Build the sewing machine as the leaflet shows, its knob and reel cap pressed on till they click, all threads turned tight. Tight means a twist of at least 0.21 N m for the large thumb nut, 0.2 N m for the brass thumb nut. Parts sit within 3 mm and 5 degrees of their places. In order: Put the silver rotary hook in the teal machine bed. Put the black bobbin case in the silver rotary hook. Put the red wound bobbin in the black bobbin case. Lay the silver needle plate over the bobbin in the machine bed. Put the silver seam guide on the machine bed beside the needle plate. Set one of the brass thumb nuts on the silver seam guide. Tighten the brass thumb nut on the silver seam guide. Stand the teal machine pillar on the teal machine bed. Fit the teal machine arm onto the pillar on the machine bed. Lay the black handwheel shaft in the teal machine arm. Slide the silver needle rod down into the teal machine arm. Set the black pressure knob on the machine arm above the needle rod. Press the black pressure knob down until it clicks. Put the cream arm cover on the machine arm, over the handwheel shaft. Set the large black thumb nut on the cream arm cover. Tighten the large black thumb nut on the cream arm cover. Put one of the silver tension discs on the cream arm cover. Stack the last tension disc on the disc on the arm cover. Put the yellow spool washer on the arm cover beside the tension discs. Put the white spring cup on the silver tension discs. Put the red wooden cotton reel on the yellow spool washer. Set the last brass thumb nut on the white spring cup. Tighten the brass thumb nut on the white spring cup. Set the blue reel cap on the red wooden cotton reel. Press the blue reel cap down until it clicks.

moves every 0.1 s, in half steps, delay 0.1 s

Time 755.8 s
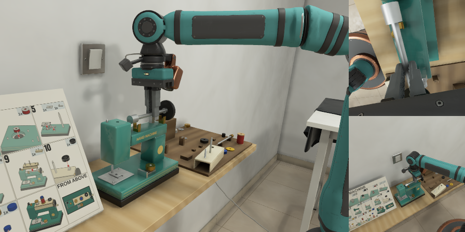C515 R490557447507600495417509556009

R503520501
R503520501
R503518501
hold
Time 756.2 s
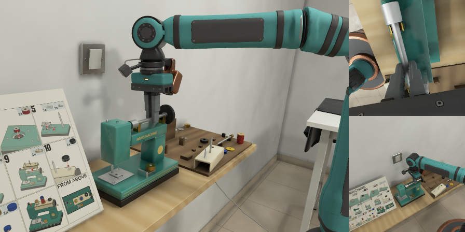C515 R490561447508600495417509556009

R503504501
hold
hold
R504498499500500500510
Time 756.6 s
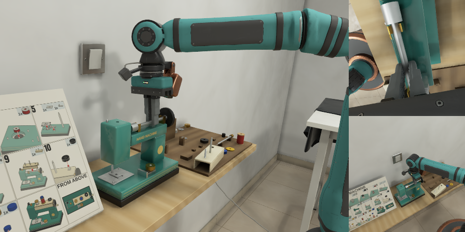C515 R490562447508600495417509556009

R504498499500500500507
hold
hold
hold
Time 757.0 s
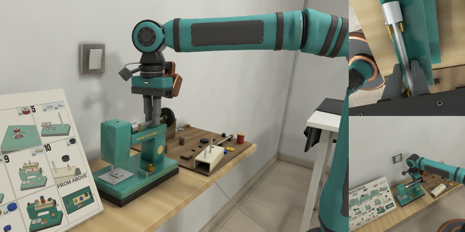C515 R490562447508600495417509556016

hold
R502480499
R502462499
R503438501
R511426498
R543434495497500502500
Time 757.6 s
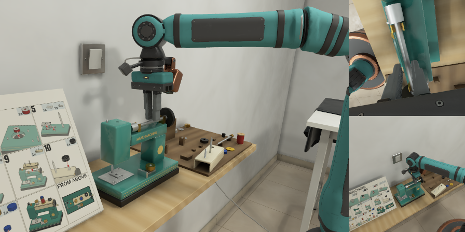C515 R490556447508600495417509556016

R576454495496500505510
R599486522491500508500
R606514554489500509500
R602534584486500512500
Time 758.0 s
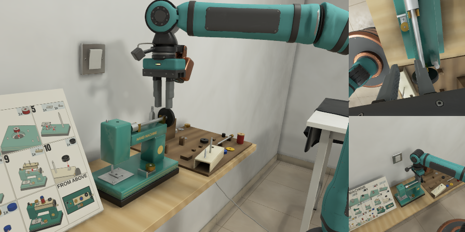C515 R502550448505600492417508555026

R598542596487502513500
R595544600487502513500
R592544602487502513500
R590544603489500512500
